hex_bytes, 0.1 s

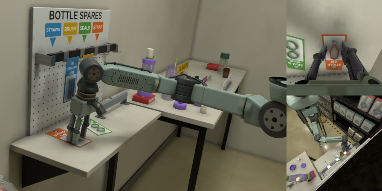R -168 485 1022, -12 99 7, -49 0 -87, 43. Base. Camera 508, 4 29 96, 99 -13 0

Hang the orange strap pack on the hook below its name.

8177EC7A78047C67FFAC2800800800
